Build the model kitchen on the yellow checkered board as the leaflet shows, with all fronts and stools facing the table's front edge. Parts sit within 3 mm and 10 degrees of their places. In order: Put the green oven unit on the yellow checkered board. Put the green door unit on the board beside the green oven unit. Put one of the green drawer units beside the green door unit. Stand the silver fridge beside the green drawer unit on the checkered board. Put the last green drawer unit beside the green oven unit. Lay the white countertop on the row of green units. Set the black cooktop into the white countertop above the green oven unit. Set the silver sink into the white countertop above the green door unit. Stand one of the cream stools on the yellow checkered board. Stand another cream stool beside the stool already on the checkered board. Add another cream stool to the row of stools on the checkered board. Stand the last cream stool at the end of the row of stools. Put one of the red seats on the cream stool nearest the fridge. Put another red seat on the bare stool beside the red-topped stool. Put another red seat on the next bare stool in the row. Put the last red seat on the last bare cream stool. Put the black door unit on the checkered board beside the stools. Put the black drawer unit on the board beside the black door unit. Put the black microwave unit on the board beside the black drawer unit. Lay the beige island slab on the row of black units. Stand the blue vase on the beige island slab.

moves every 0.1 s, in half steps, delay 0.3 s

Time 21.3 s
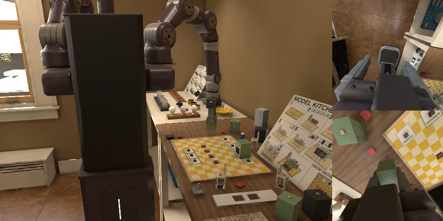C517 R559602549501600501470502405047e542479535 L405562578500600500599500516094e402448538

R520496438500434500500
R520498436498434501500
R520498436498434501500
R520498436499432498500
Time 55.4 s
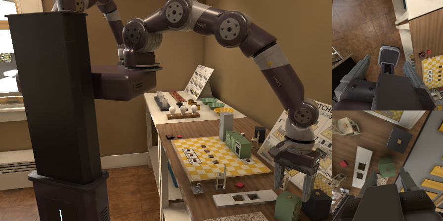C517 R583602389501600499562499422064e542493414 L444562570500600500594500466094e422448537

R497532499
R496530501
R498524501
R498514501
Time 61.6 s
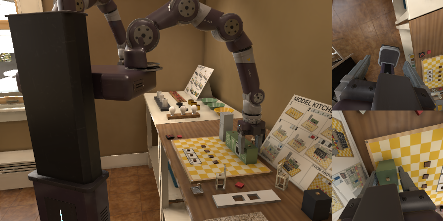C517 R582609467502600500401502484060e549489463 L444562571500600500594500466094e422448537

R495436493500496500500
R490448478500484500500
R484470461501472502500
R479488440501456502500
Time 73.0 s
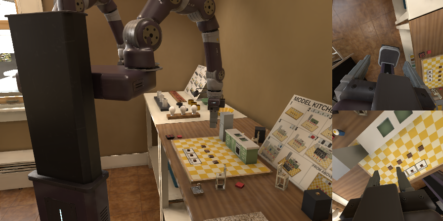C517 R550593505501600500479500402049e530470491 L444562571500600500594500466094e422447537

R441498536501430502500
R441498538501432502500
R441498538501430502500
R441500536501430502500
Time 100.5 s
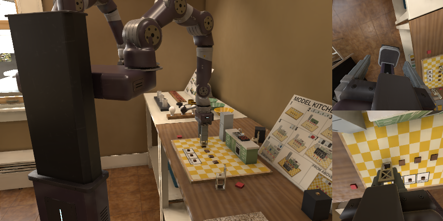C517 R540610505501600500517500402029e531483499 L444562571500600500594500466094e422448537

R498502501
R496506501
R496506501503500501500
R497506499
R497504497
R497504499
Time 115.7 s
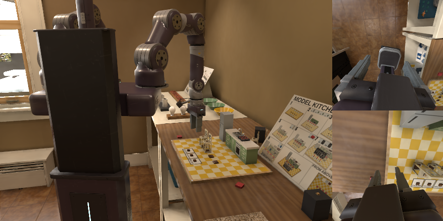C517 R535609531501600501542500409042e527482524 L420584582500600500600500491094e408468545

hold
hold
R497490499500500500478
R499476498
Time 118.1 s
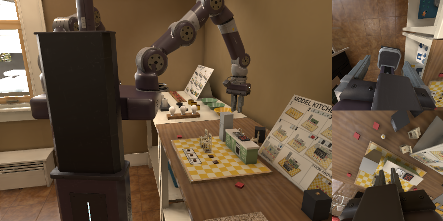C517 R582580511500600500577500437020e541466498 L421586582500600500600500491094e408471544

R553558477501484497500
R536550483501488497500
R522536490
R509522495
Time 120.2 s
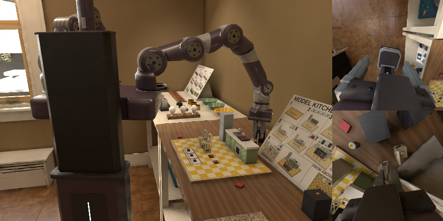C517 R603607501501600500588500453020e559496492 L421585582500600500600500491094e408471544

hold
R497498497
hold
hold
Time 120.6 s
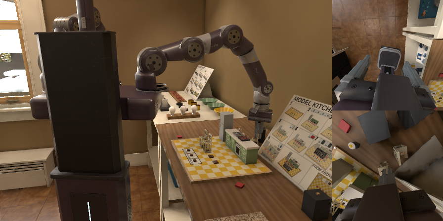C517 R603608501501600500588500453004e559496492 L421585582500600500600500491094e408471544

R497498499
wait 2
R497486499
R497472497
R497448492500498500500
R494426483500496500500
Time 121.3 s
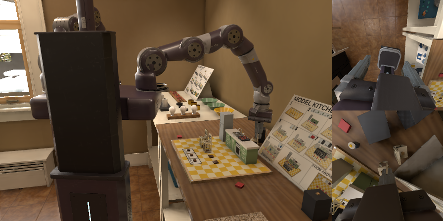C517 R603608501501600500588500453003e559496492 L421586582500600500600500491094e408471544

R485414463500488500500
R473412442500478500500
R459416419500464500500
R444424407499452503500
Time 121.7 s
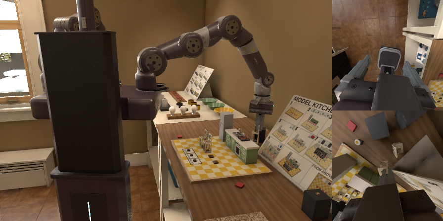C517 R602596499501600500589499455003e557488491 L421586582500600500600500491094e408471544

R426446410499446503500
R411470421498444501500
R396496445498448501500
R387514468498458501500
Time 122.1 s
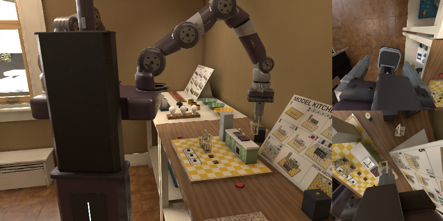C517 R593580482502600501598499482003e548471481 L421585582500600500600500491094e408471544

R383538493499476503500
R385558511
R401570520
R419570524e531550521 Le501500502
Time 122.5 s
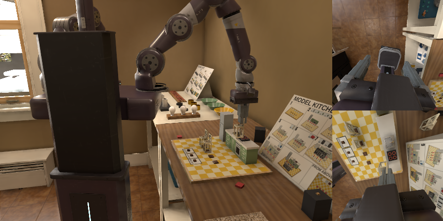C517 R571580473502600500599498515003e540461475 L420585582500600500600500491094e408471544

R442560521
R459548517
R477530508
R490520501
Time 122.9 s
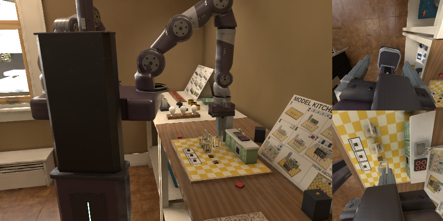C517 R552596478500600500599500517003e544467477 L421586582500600500600500491094e408471544

R497508499
hold
hold
hold
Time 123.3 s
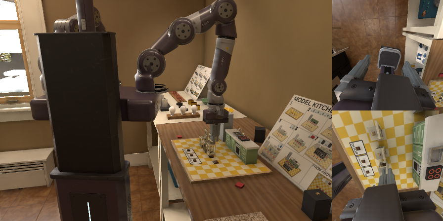C517 R548602480500600500599499517003e549475480 L421585582500600500600500491094e408471544

hold
R499502496
R499506498
R497506499
R497506499
R497506499
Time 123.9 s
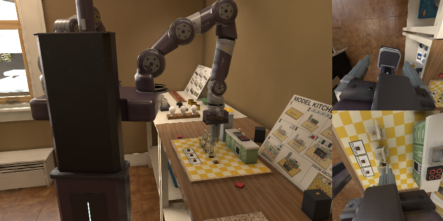C517 R548603480501600500599499517003e549475480 L420585582500600500600500491094e408471544

R499504498
R499504498
R497506499
R497502499
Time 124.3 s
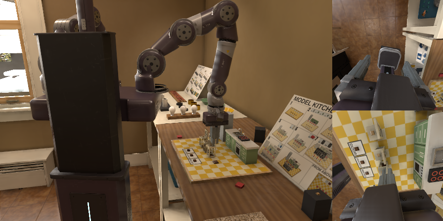C517 R549604480501600500599499517003e550477480 L421585582500600500600500491094e408471544

hold
hold
R497500499502500499513
hold
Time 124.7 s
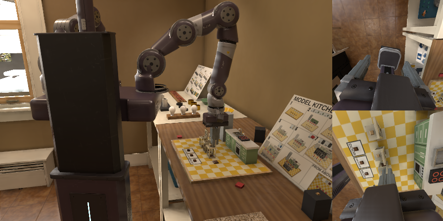C517 R549605480501600500599499517003e551478480 L421585582500600500600500491094e408471544

R497500499500500500500
R499498498
hold
hold
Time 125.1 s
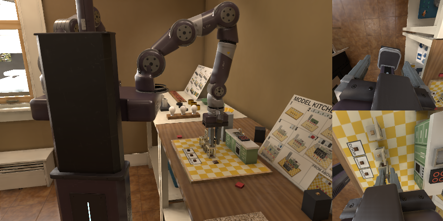C517 R548605480501600501599499517016e551478479 L420585582500600500600500491094e408471544

hold
hold
Re508500499
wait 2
R497498499
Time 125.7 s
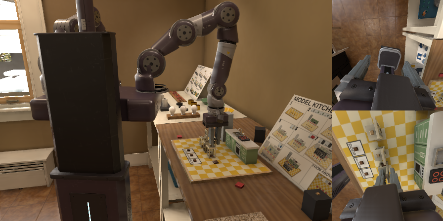C517 R549605480501600501599499517016e551478480 L421585582500600500600500491094e408471544

R497496499500500500504
R497488499
R499476498
R499452498
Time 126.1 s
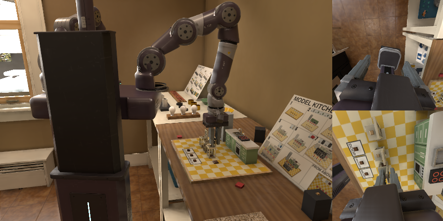C517 R549605480501600501599499517016e552478480 L421586582500600500600500491094e409470545

R499426498
R502428499
R508452499500502500500
R515472495498504501500
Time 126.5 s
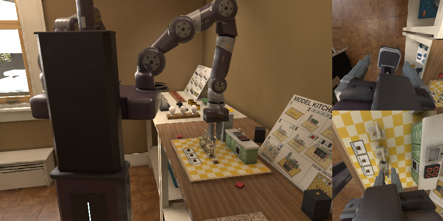C517 R549598480501600501599499517020e549473479 L421586582500600500600500491094e408470545

R517478494500504500500
R516478498502504499500
R519478500503506501500
R551484501503512501500
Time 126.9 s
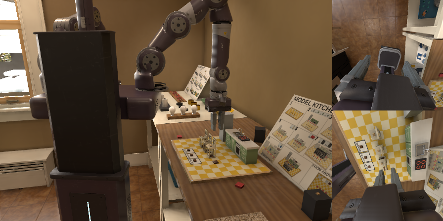C517 R551588479501600500599499515020e541462479 L420586582500600500600500491094e409470545

R586490504502520499500
R611496509500526500500
R619498518500528500500
R619498530500528500500
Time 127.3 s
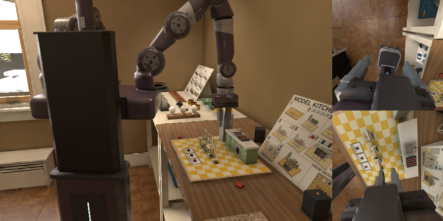C517 R560585480501600501600499508020e539460479 L420586582500600500600500491094e408470545

R613498543499528498500
R608498555499528498500
R603498563499528498500
R594500569501526497500
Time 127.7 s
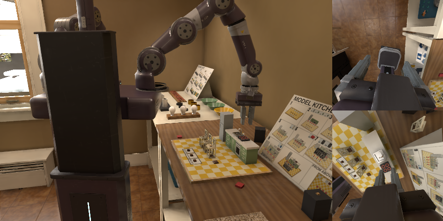C517 R585584484500600501599500488020e546467481 L421585582500600501600500491094e409470545

R580506571501524497500
R562522563501520497500
R545536550501516497500
R526536531501510497500
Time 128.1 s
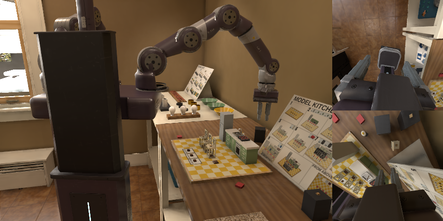C517 R606584497500600500595500468020e553479488 L421586582500600500600500491094e408470545

R512524517501506497500
R502510506
R498502501
hold
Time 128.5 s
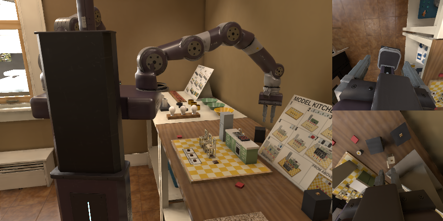C517 R615591507500600500591500459020e558494494 L421586582500600500600500491094e408470545

hold
hold
R499516498
R499534496
R497546497
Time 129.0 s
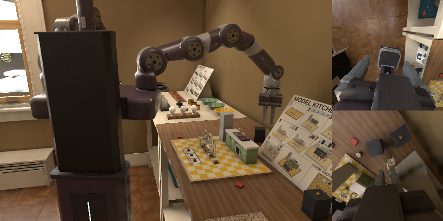C517 R615592507501600500591500458020e559495494 L420586582500600500600500491094e408470545

R497550499
R499546498
R497536499
R497522499499500498500
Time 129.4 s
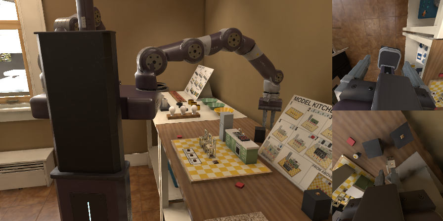C517 R615598507500600500591500458020e560500495 L421585582500600500600500491094e408470545

R497512499
hold
hold
R497498499500500500480
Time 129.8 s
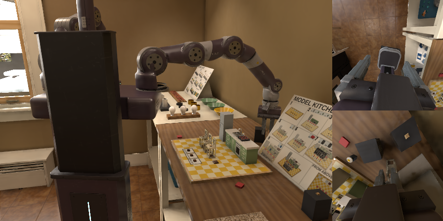C517 R615607507500600500591500458020e561507495 L421585582500600500600500491094e408470545

hold
hold
hold
hold
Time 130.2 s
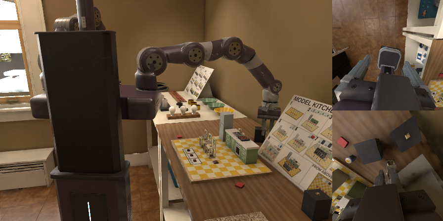C517 R615607507501600500591499458009e561508495 L421585582500600500600500491094e408470545

hold
R497482497
R497464497
R499436498
R497416497
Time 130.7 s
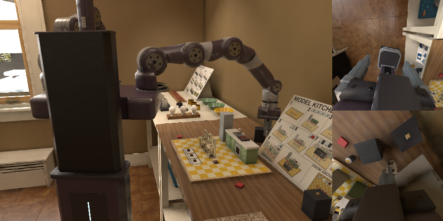C517 R615607507501600500591499458003e561508495 L421586582500600500600500491094e408470545

R492402494500506500500
R484402491500514500500
R472410482501530502500
R461424473501544502500
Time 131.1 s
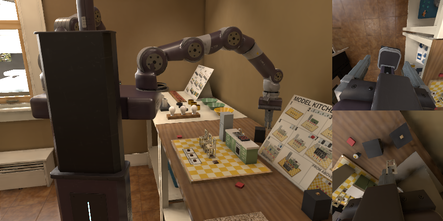C517 R615594507502600500591499458003e559498495 L421586582500600500600500491094e408470545

R449450465501554502500
R442476461501562502500
R439492460501566502500
R439496460499568503500
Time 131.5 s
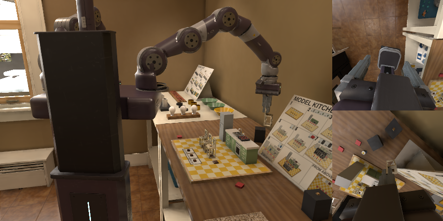C517 R609577503502600500578498437003e553481492 L421586582500600500600500491094e408470545

R439498458499568503500
R437498459501568502500
R439498460500566500500
R439498460500566500500
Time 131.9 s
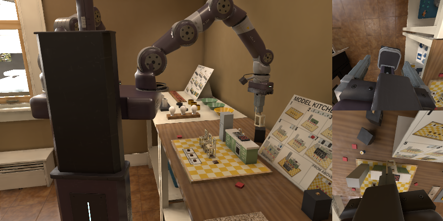C517 R597575496502600500540499408003e547470488 L421586582500600500600500491094e408470545

R439498460501566502500
R439498460501566502500
R439498460499566503500
R441500459498566501500
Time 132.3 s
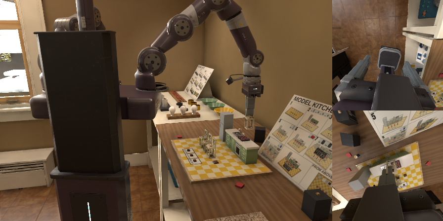C517 R584575488502600500492500400003e542463484 L420586582500600500600500491094e408470545

R439512460500566500500
R439526460500566500500
R439548460501566502500
R442566461501564502500
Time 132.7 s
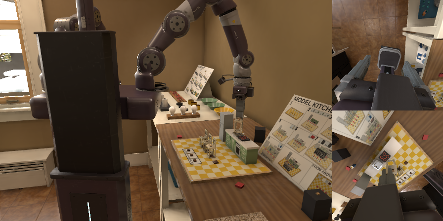C517 R572576480502600500446501416003e537458479 L421586582500600500600500491094e408470545

R445574464500562500500
R448570467499556498500
R454560472497546499500
R465548478500536500500
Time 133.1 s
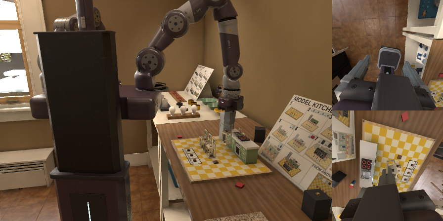C517 R560588472501600500413501450003e540462474 L421585582500600500600500491094e409470545

R478534486500522500500
R488520491500512500500
R494508496
hold
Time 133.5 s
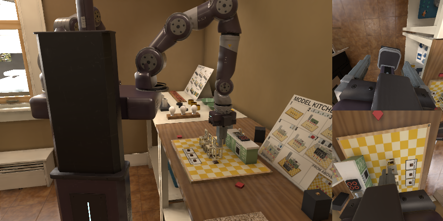C517 R552600467501600500402501480003e547472468 L420585582500600500600500491094e408470545

hold
hold
hold
R498502501
R496504501
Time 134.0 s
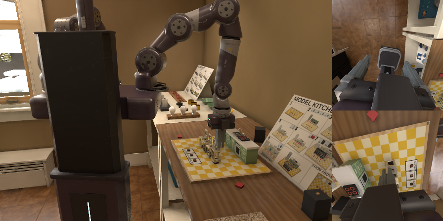C517 R551602466501600500401500483003e548475467 L420585582500600500600500491094e408470545

R496506501
R497506499
R497504499
R497504499
R497504499
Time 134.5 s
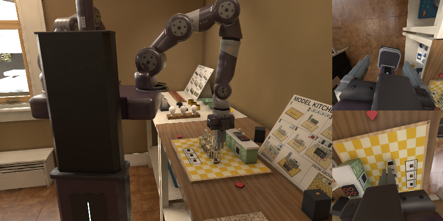C517 R551603467500600500401500483003e549476467 L421585582500600500600500491094e408470545

R497506499
hold
hold
hold
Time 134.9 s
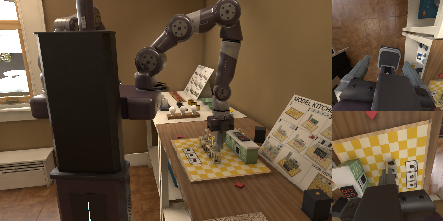C517 R551605466501600500401501483003e550478467 L421585582500600500600500491094e408470545

hold
R497500499502500499513
hold
R497500499500500500500
hold
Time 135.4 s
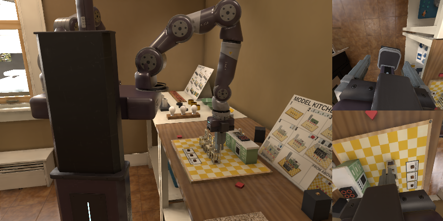C517 R551605466501600500401501483003e550478467 L421585582500600500600500491094e408470545

hold
hold
R499482498500500500524
R499466498
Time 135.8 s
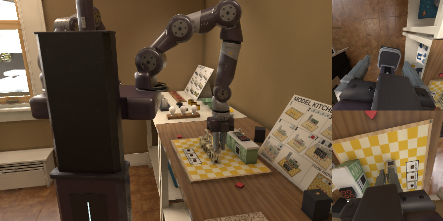C517 R551605466501600500401501483016e550478466 L421585582500600500600500491094e408470545

R498446501
R495438504500498500500
R489450517500488500500
R480472533500478500500
